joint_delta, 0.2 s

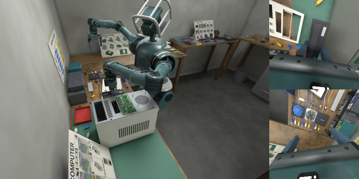R joints 145 68 -126 100 -69 102 -92, 402 -387 320, 0 -1 -100, 86 50 0, 110. L joints 107 50 -102 116 100 -87 59, 400 193 191, -1 1 -100, 10 100 1, 41. Torso joints 342. Base. Camera 532 889 759, -31 -73 -60, -93 37 2

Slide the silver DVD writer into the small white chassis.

R500501500501499500500500 L541498536474553445503489 B500500500
